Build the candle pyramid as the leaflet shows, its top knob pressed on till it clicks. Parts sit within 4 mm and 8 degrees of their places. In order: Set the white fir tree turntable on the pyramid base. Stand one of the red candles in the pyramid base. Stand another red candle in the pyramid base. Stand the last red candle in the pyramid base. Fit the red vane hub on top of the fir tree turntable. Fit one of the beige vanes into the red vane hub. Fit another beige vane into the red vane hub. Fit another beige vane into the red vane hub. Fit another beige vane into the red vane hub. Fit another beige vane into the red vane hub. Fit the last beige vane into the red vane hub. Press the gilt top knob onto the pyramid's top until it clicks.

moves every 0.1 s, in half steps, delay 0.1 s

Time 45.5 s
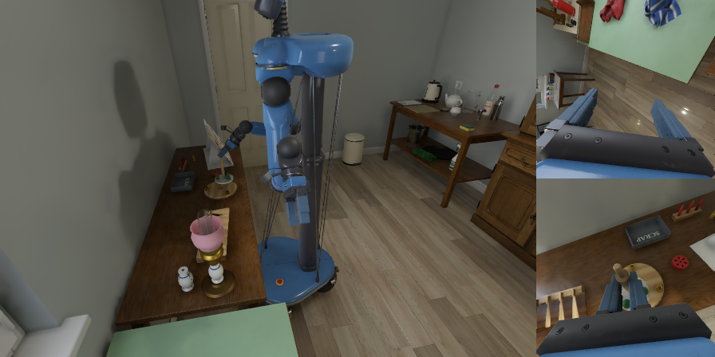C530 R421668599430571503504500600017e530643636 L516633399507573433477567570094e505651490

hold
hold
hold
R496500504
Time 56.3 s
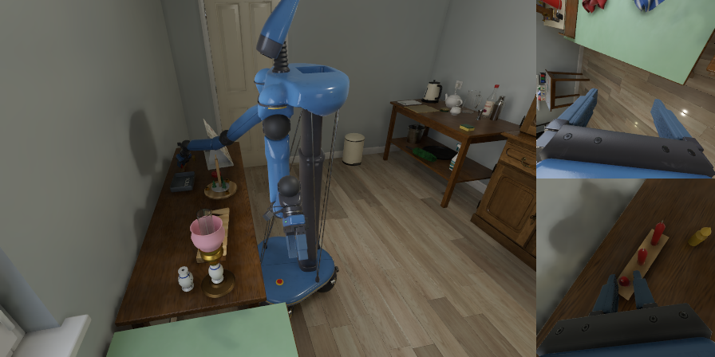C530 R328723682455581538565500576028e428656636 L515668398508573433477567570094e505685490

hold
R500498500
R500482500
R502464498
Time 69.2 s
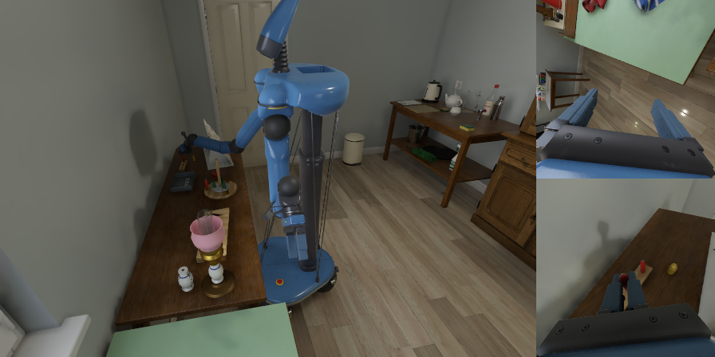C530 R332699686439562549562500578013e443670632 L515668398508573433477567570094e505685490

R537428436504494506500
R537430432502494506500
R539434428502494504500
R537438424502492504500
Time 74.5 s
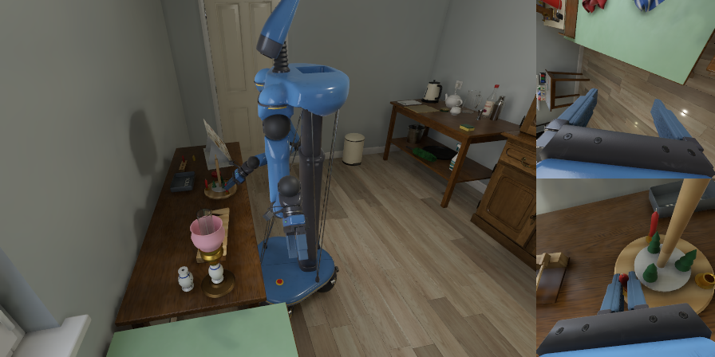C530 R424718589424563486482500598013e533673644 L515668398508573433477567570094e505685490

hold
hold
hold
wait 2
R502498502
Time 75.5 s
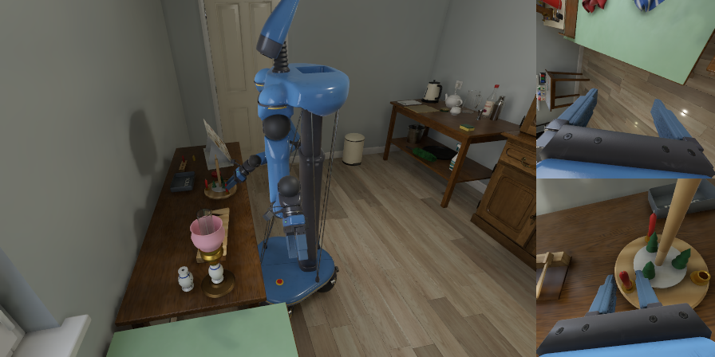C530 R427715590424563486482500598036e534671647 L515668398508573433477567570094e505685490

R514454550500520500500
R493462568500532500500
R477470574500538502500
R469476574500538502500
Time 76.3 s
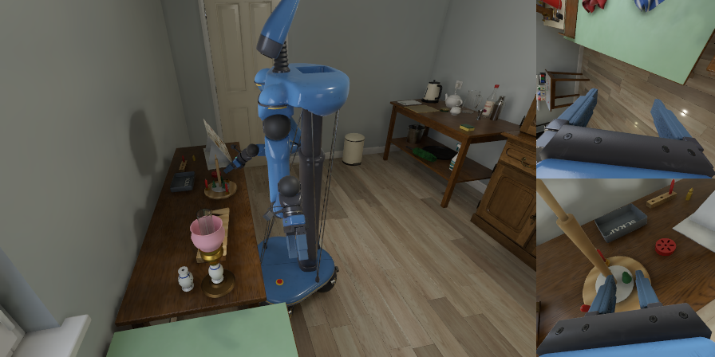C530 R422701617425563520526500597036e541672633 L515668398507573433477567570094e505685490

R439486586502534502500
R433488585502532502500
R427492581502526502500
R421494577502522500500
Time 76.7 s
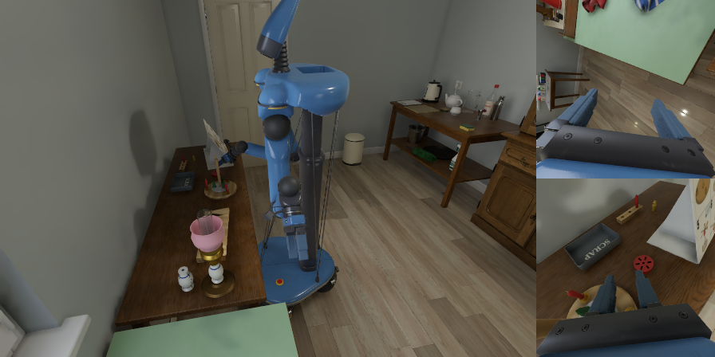C530 R409698636431561539550500587036e527681617 L515668398507574433477567570094e505685490

R417496571502518500500
R415498565500516502500
R410502561500512502500
R408504559502510502500
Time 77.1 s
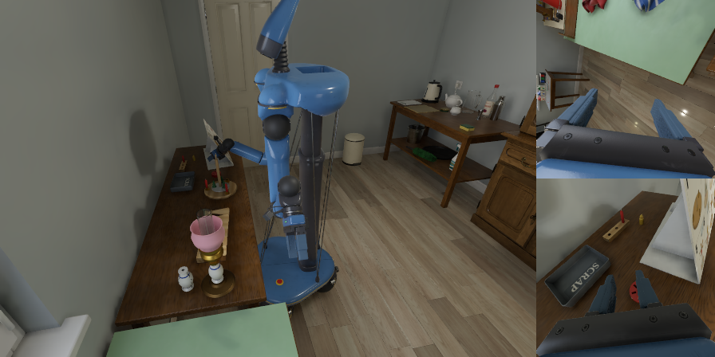C530 R392697652438561549562500579036e504686614 L515668398507573433477567570094e505685490

R408504557502508502500
R408504557502506500500
R410504557500506500500
R410504559500504502500
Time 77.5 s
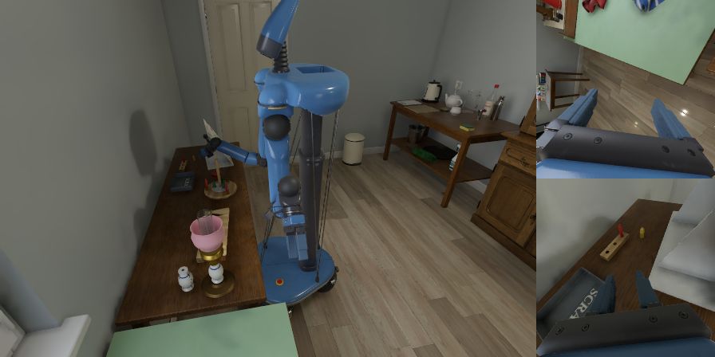C530 R372698666441560554567500574036e481686618 L515668398507573433477567570094e505685490

R413504563502504502500
R414504563502504500500
R415502565500504500500
R417502567500506502500
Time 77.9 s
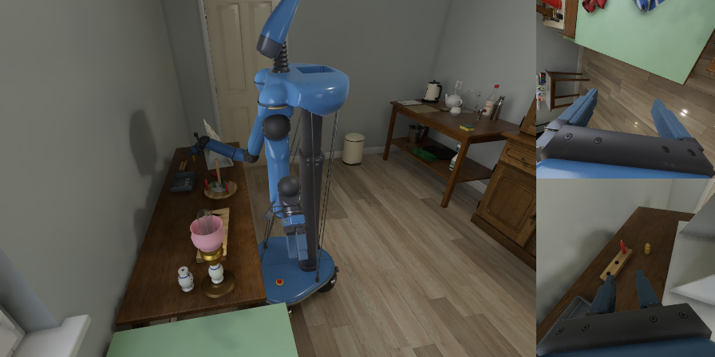C530 R353699680443559557570499571036e462681625 L515668398507573433477567570094e505685490

R424500563500506502500
R432498557500504500500
R448496542500502500500
R468496526
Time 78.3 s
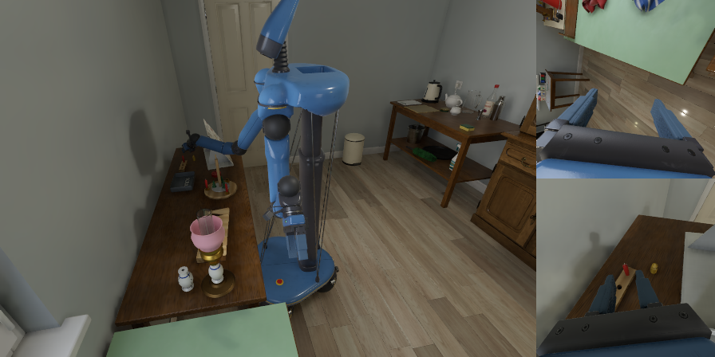C530 R337699695445559559573500568036e444670633 L515668398508573433477567570094e505685490

R484498510
hold
hold
hold
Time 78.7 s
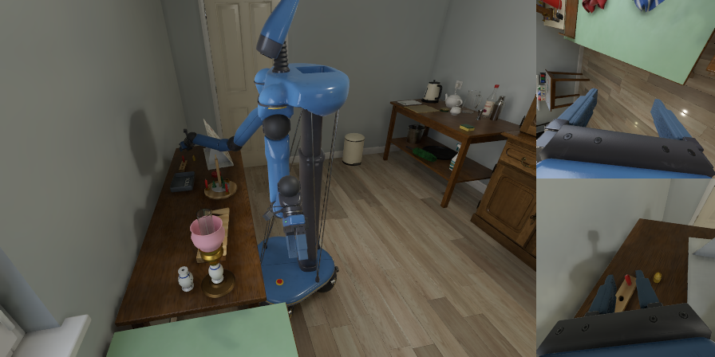C530 R333698699446559559574500568036e439666636 L515668398508573433477567570094e505685490

hold
hold
R500504498 L500504500
R500518498e500518498 L502518500e500518500
R500534500e500536498 L502534500e500536498
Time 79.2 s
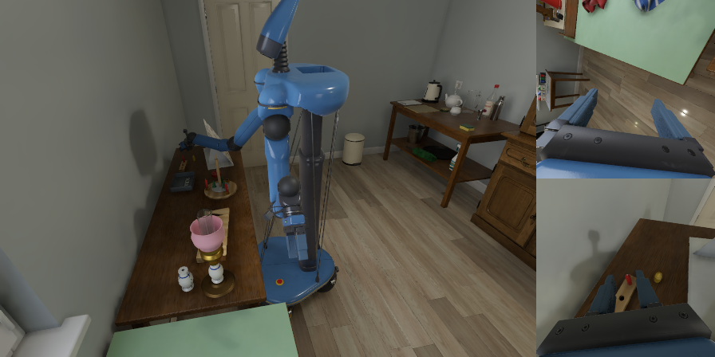C530 R332699699445559559574500568036e439666636 L515668398508573433477567570094e505685490

R500544500500502500500e500544500 L500544500e500544500
R498544500e500542500 L498544500e500542504
R500540500e500542500 L500540500e500542500
R500526500e500536500 L500526500e500534492
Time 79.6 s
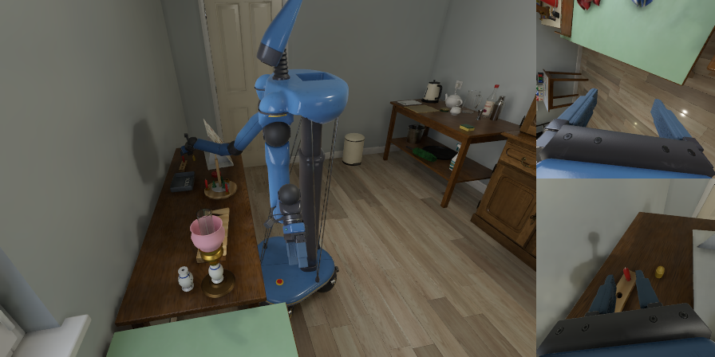C530 R332708698446559560574500567036e439674636 L515677398508573433477567570094e505694491

hold
R500500500
hold
hold
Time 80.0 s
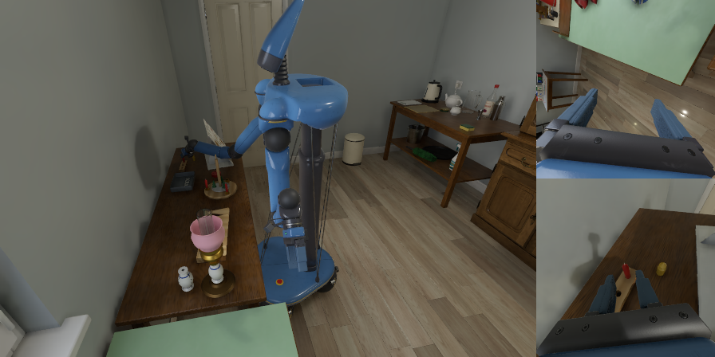C530 R332711698446559560574500567036e439679636 L515680398508573432477567570094e505698489

hold
R494510508500500500492
R486522516
R480528522
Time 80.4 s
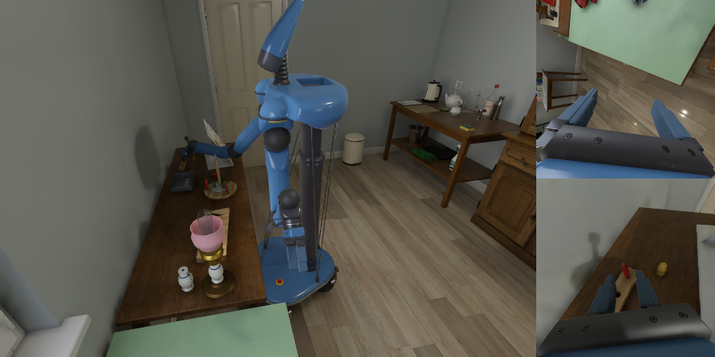C530 R331713700446559560574500567036e438678636 L515681398508573433477567570094e505698490

R476532526
R478530524502498500500
R482524520
R486518516
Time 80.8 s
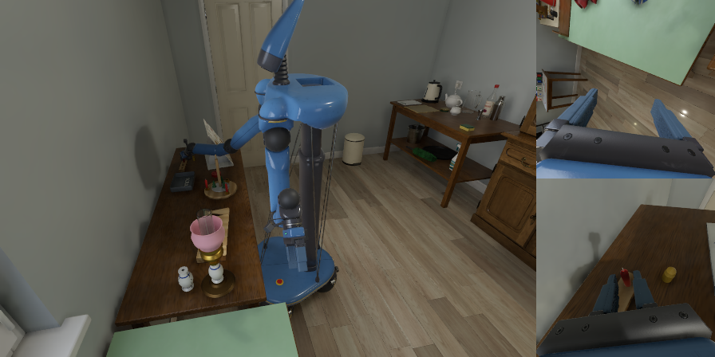C530 R327720705446559560574499568028e432671640 L515680398508573433477567570094e505698490

R490514510
R496508504
hold
hold
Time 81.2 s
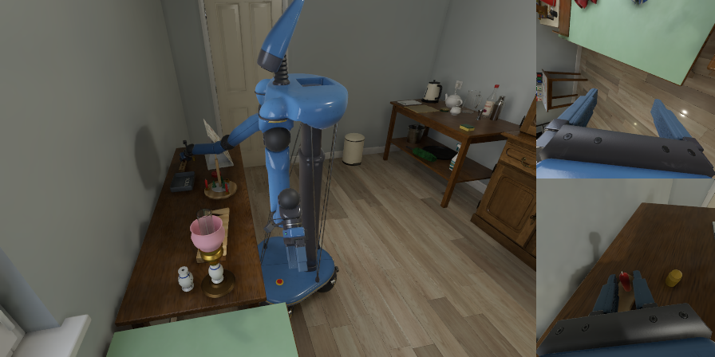C530 R325722707445558560574499568028e428666642 L515681398508573433477567570094e505698490

hold
hold
R500500500500500500480
hold
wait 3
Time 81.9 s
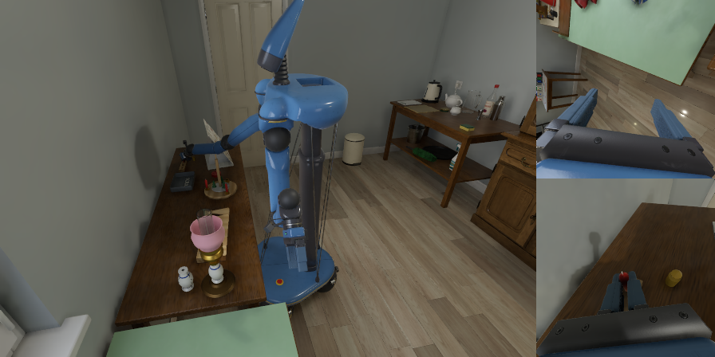C530 R325722707445559560574499568013e428666642 L515681398508573433477567570094e505698490

hold
R500490500
R500474500
R506462496
R514456488498502498500
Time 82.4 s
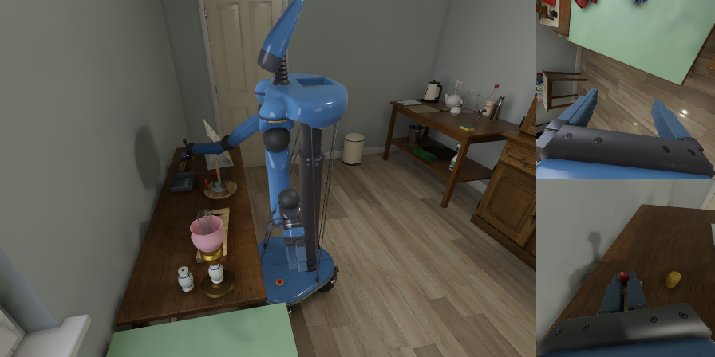C530 R325720707445559560574499568013e429667642 L515680398508573433477567570094e505698490

R530474476
R548508462500498500500
R554530460
R542524468502496502500
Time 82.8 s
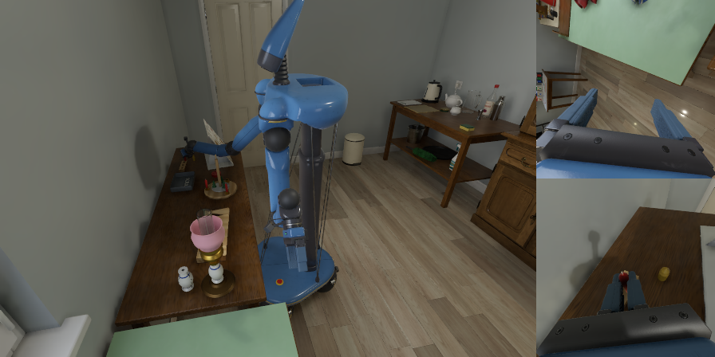C530 R331715701446560559574499568013e437677638 L515681398508573433477567570094e505698490

R526514480
R510506492500498502500
L500500500
hold
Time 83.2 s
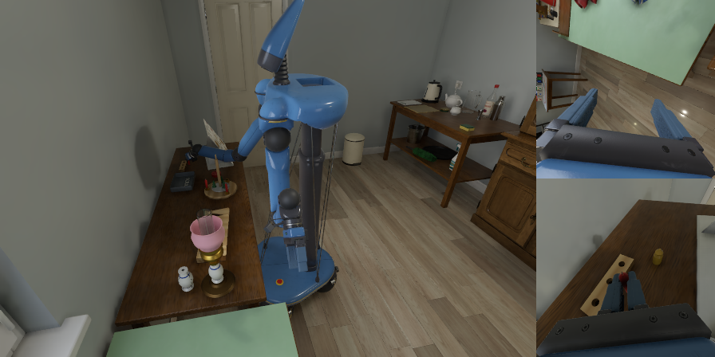C530 R337719697444558559572500569013e445684634 L515681398508573433477567570094e505698490

hold
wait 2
R500496500 L500496500
R500488500e500486500 L500486500e500486502
R500476500e500472500 L500476500e500474504
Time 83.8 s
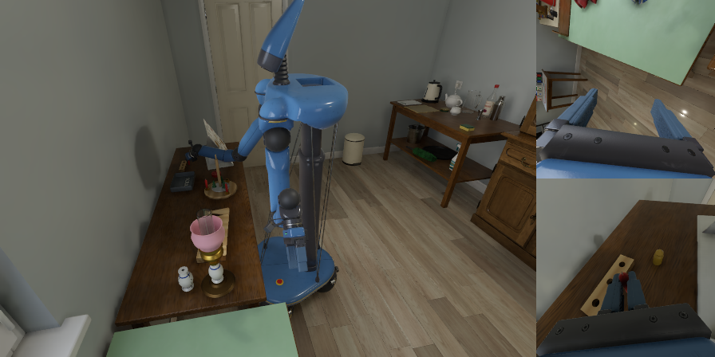C530 R337719697444558558572500569013e445684634 L515680398508573433477567570094e505698489

R502468500e500464500 L502468500e500466504
R502460500e500462500 L502462500e500462500
R500452500e500458500 L500452500e500458494
R500448500e498458500 L500448500e500456490
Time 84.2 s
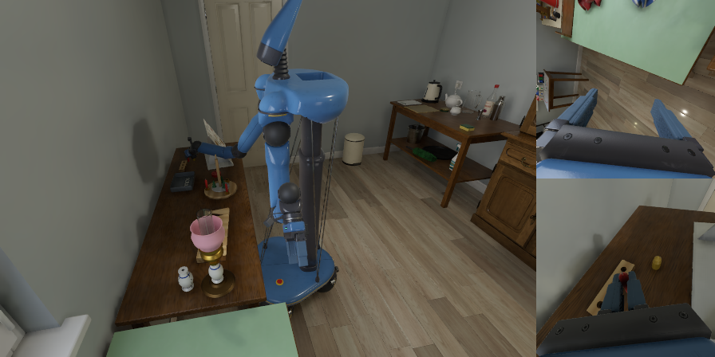C530 R337712697444558558572500569013e445676634 L516673398508573433477567570094e505691490

R500450500e500458500 L500450500e500458492
R500458500e500460500 L500456500e500460498
R500460500e500460500 L500460500e500460500
R500462500e500460500 L500462500e500460504
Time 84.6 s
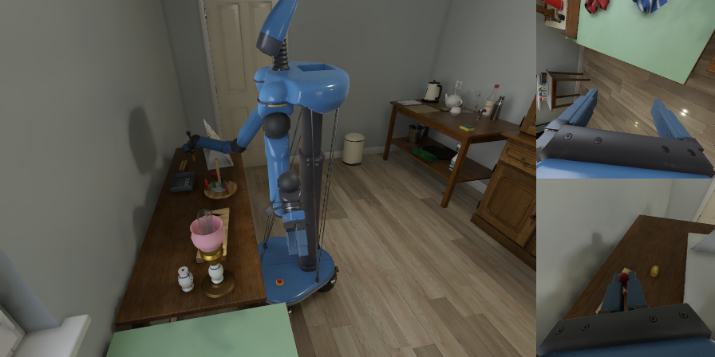C530 R337701697444558558572500569013e445667634 L515663398508573433477567570094e505681488

R500460500e500458500 L500460500e500460502
R500458500e500458500 L500458500e500458500
R500460500e500458500 L502460500e500460502
R502458500e500458500 L502460500e500460500
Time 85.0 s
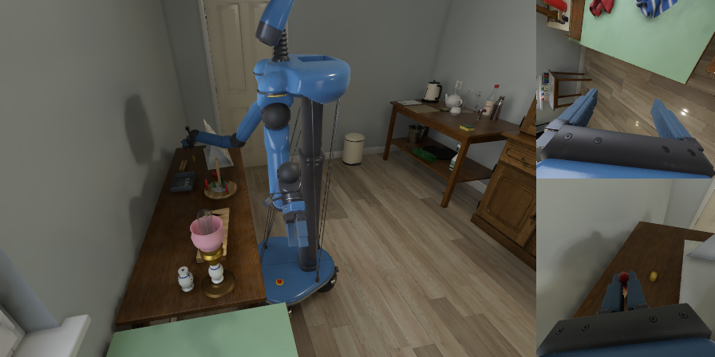C530 R337692697444558558572500569013e445658634 L515654398508574433477567570094e505672488

R502460500e500460500 L500460500e500460502
R500458500e500458500 L500458500e500458500
R500458500e498458500 L500458500e500458500
R500456500e498458500 L500456500e500458498
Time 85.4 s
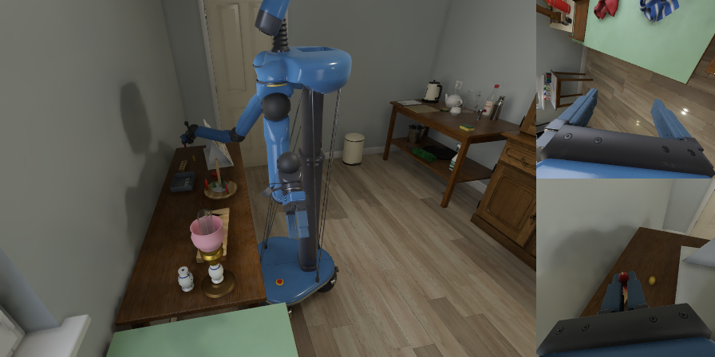C530 R337683697444558558572500569013e445649634 L515645399508574433477567570094e505663488

R500460500e500458500 L500460500e500460502
R500458500e500458500 L500458500e500460500
R500458500e500458500 L500458500e500460500
R500458500e500458500 L500458500e500458500
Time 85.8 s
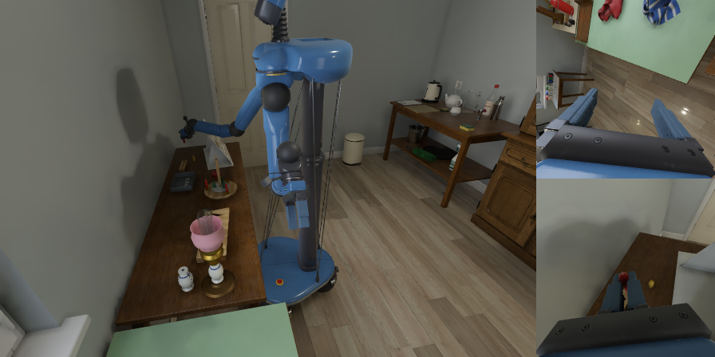C530 R337674697444558558572500569013e445640634 L515635399508574433477567570094e505654488

R500460500e500458500 L500460500e500460502
R500458500e500458500 L502460500e500460500
R502458500e500460500 L502460500e500460500
R502460500e500460500 L500460500e500460502
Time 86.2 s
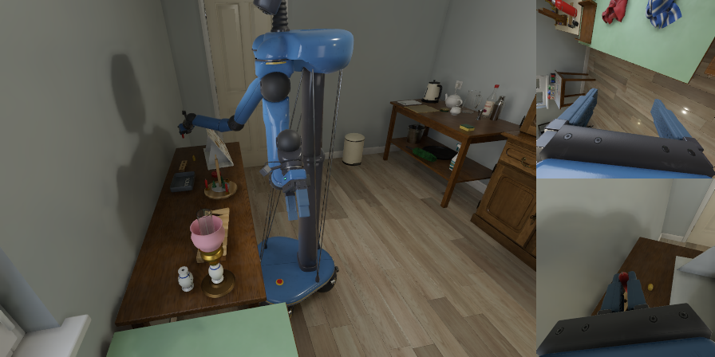C530 R337665697444558558572500569013e445631634 L515626398508573433477567570094e505645488

R500466500e500458500 L500466500e498460506
R500476500e498462500 L500474500e498464512
R500484500e500476500 L500484500e500478508
hold
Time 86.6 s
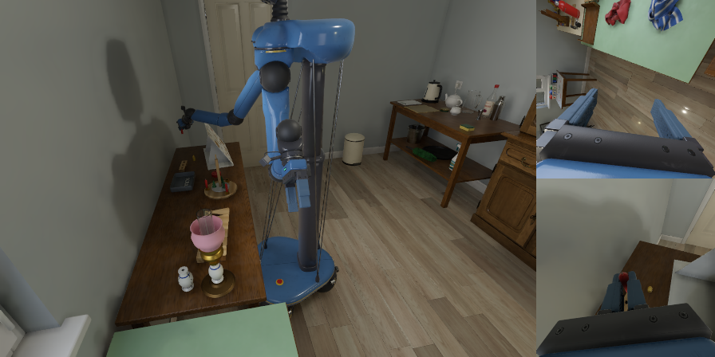C530 R337657697444558558572500569013e445622634 L515619398508573433477567570094e505636490

hold
hold
hold
R516508488
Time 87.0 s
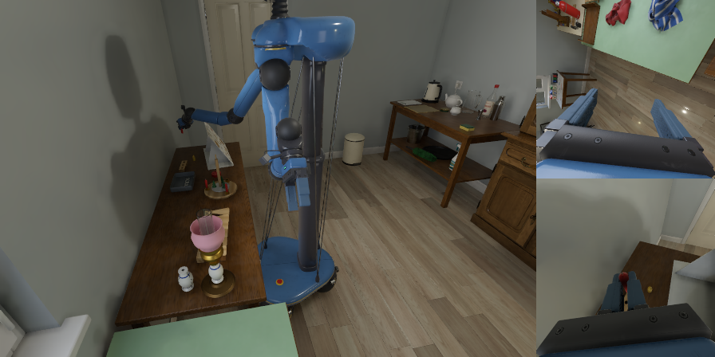C530 R337657697444558558572500569013e445621634 L515618398508573433477567570094e505636490

R534518474500498500500
R552530460500496500500
R564536449500496500500
R570540443500496500500
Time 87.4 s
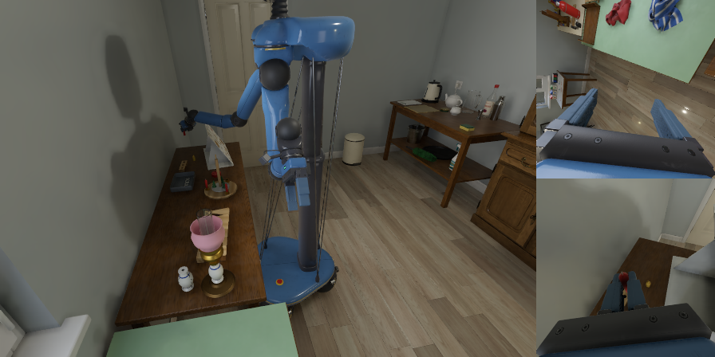C530 R344661692443559557571500571013e453626630 L515618399508573433477567570094e505636490

R572542443500496500500
R572542443500496500500
R572542443500496500500
R572542443500494498500
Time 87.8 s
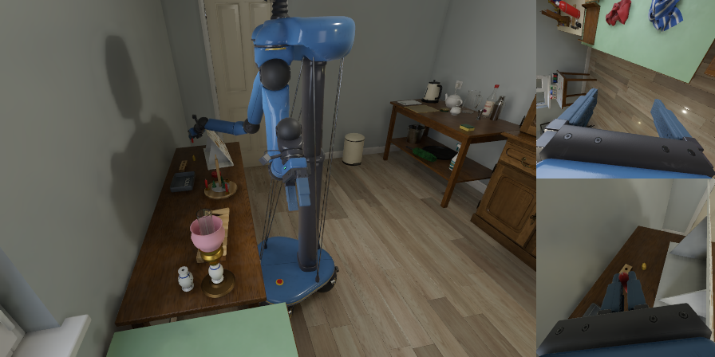C530 R360670679441559556569500573013e471634623 L515618398508573433477567570094e505636490

R572542443500494498500
R572542443500494500500
R574542441500492500500
R572540441500490500500
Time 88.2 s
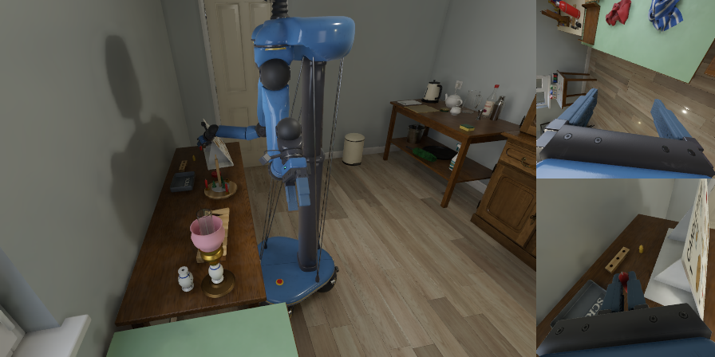C530 R375679666439559553565500576013e489637617 L515618398508573433477567570094e505636490

R570542441500490500500
R570542439500490500500
R568542437500488500500
R568544437500486500500
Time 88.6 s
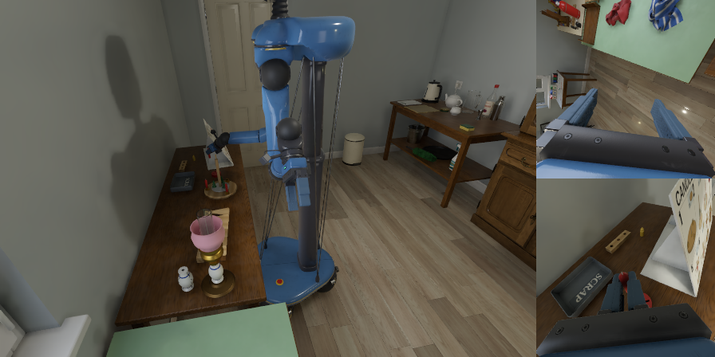C530 R391688653435559549560499580013e507636614 L515618398508573433477567570094e505636490

R568544437500486500500
R568544437500484500500
R566546437500482500500
R560546442500482500500
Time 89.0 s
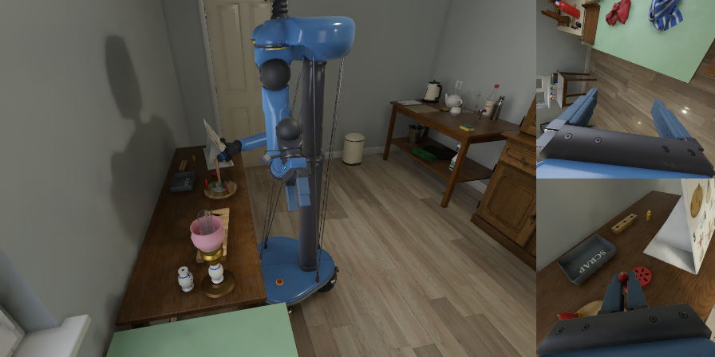C530 R406698639430559542551499586013e521633616 L515618398508573433477567570094e505636490

R554544446498484500500
R540536460498488500500
R524528476500492500500
R510514490
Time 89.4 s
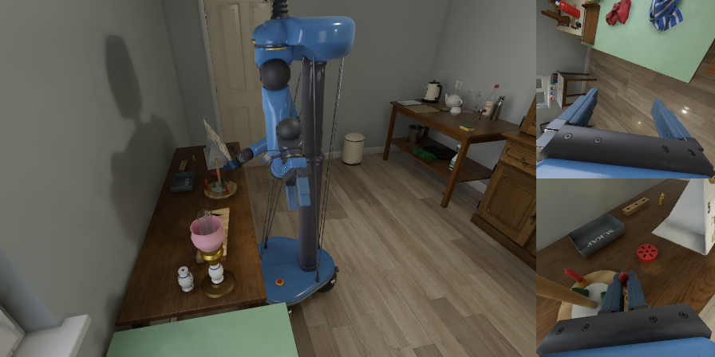C530 R418707628426559533540499592013e528631623 L516618398508573433477567570094e505636490

R502504496
hold
hold
hold
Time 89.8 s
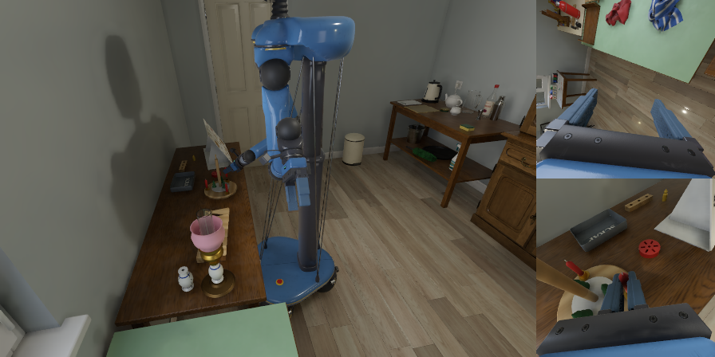C530 R419709626425559532539499592013e527630624 L515618398508573433477567570094e505636490

hold
R500498502
hold
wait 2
R500508502
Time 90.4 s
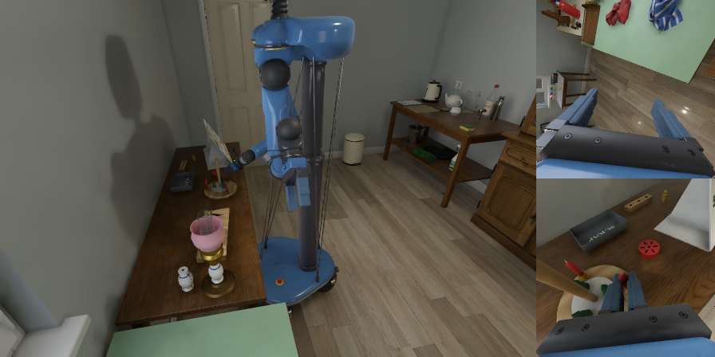C530 R419709626425558532539499592013e527630624 L515618398508573433477567570094e505636490

R500518502498500500500
R500522500
R500520500
R500516500
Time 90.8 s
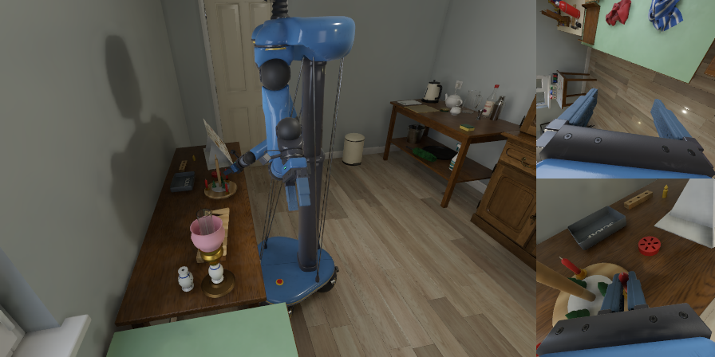C530 R419713626425559532539500592013e526631623 L515618398508573433477567570094e505636490

R500514500
R500514498
R500516500
R500514500
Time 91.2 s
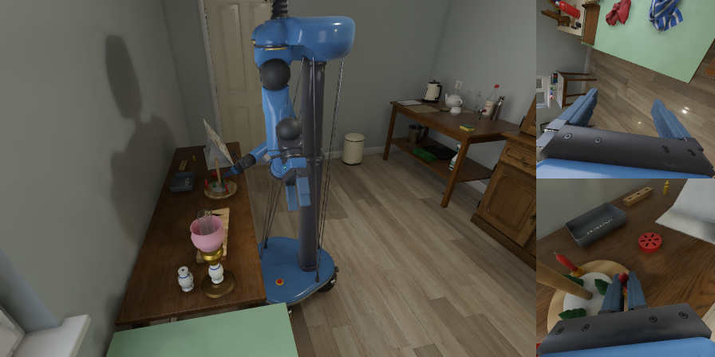C530 R419716626425559532539500592013e524632623 L515618398508573433477567570094e505636490

R500510500
R500506500
hold
hold
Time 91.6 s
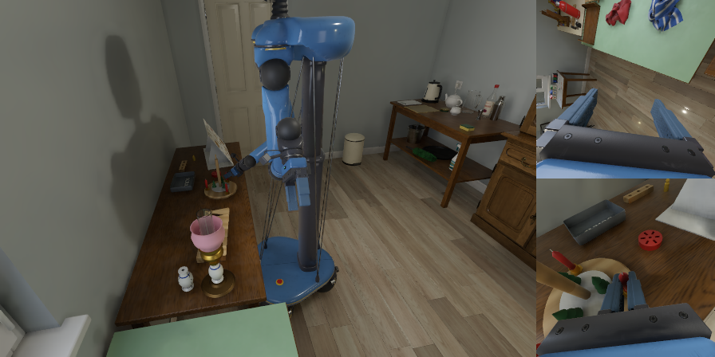C530 R419718626425559531539500592013e522632622 L515618398508573433477567570094e505636490

R500498500500500500517
hold
hold
hold
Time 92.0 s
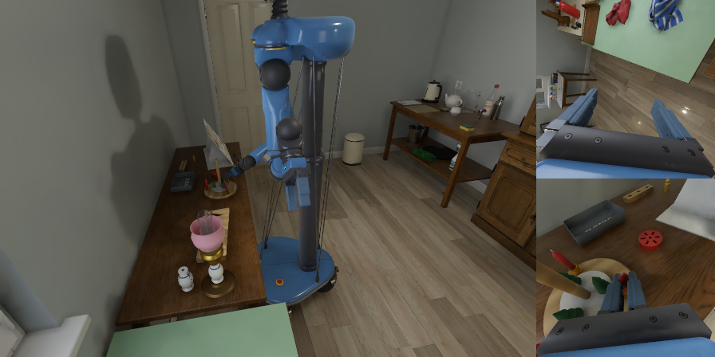C530 R419718626425559531539500592021e523632623 L515618398508573433477567570094e505636490

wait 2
R502498500
R514488496
R526474490
R530462490
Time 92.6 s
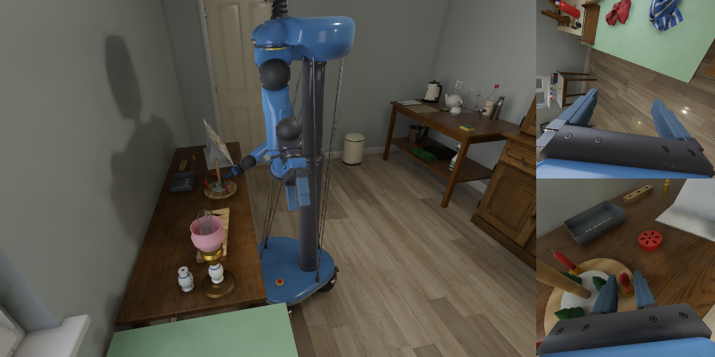C530 R420717626425559532539500592030e524632624 L515618398508573433477567570094e505636490

R526454498500504498540
R498452526498516496540
R464458552498526496540
R443480566496530494540
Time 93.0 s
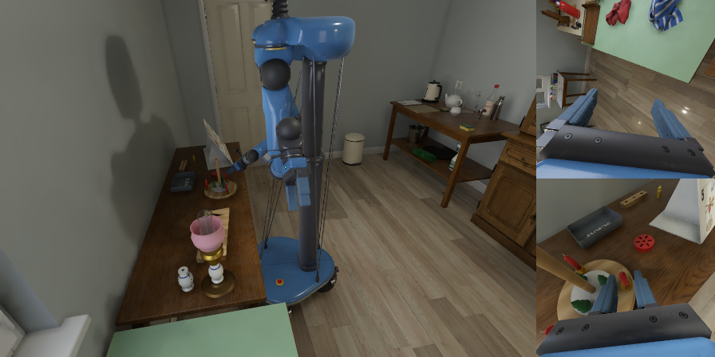C530 R424708627428560535544500590038e530629627 L516618399507573433477567570094e505636490

R433504569494530490538
R435520567490528486500
R438526562486526484500
R444528560486522482500
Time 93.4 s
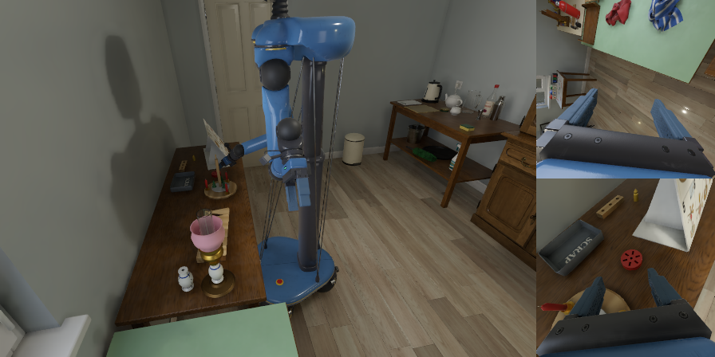C530 R411707641442567546562500578082e518634616 L515618398508574433477567570094e505636490

R450528554486518484500
R462526538490514490500
R476520522496508494500
R490510510
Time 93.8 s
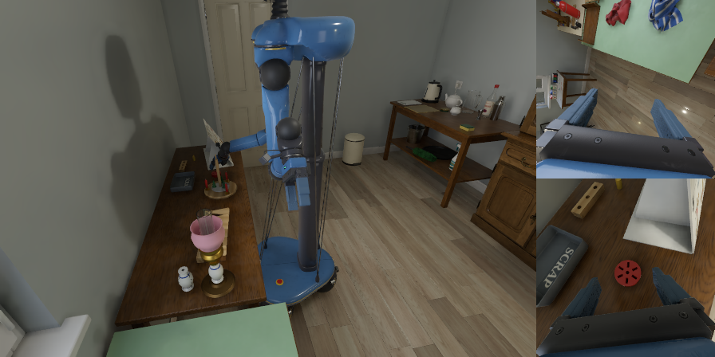C530 R400714653456577546573500569090e499637615 L515618399508573433477567570094e505636490

hold
hold
hold
hold
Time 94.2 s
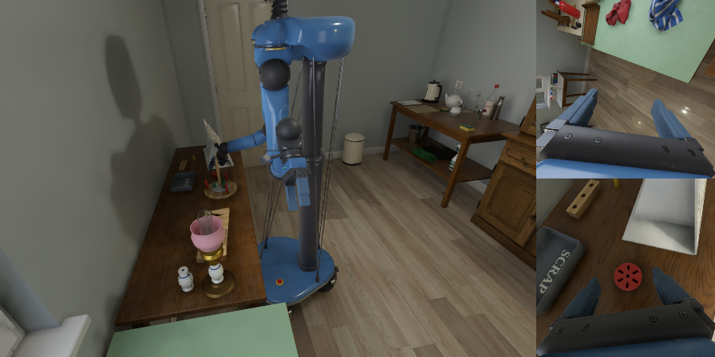C530 R399715654458578546573500568090e496637615 L515618398508573433477567570094e505636490

hold
R496514504500500500490
R492530510
R488540514
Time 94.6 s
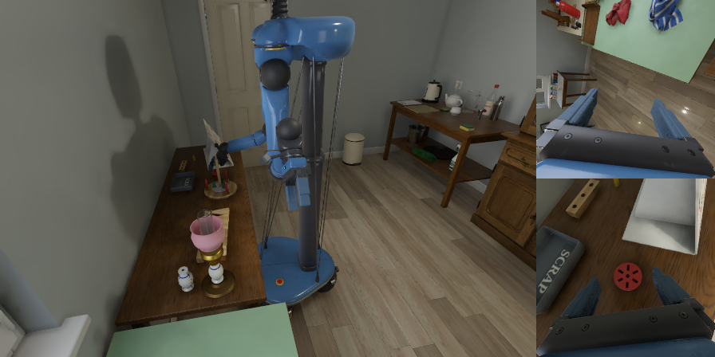C530 R398716655458578546573500568090e495637615 L515618398508573433477567570094e505636490

R486546514500502500500
R488542514
R490534512
R492528508
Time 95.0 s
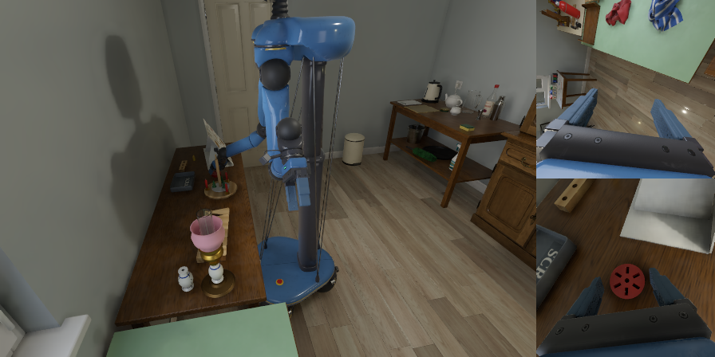C530 R396726658458578547574500567080e487637617 L515618398508573433477567570094e505636490

R494520506
hold
R500502500
hold
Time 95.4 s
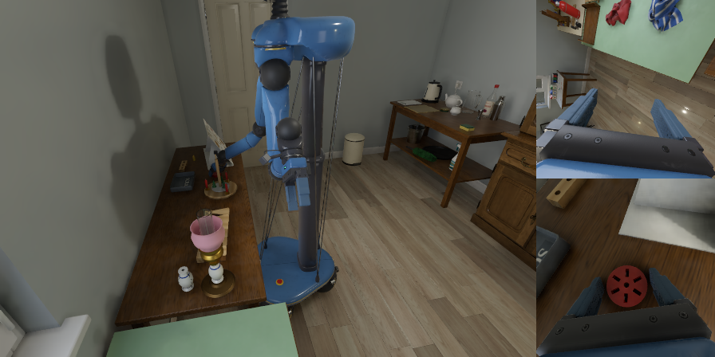C530 R394730659458578547574500567080e482637618 L515618398508573433477567570094e505636490

hold
R500500500498500500474
hold
hold
hold
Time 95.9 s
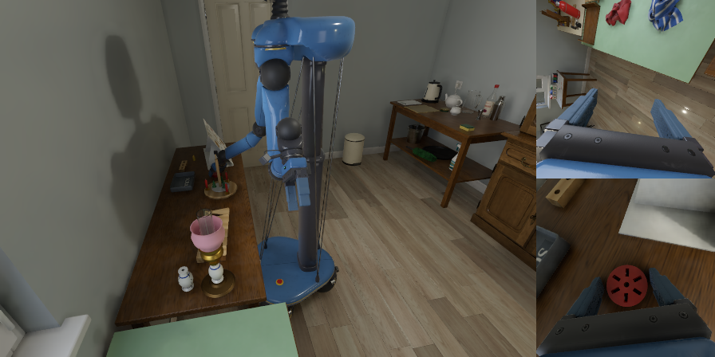C530 R394730659458578546574500567080e482637618 L515618398508573433477567570094e505636490

hold
hold
R500496500
R500482502
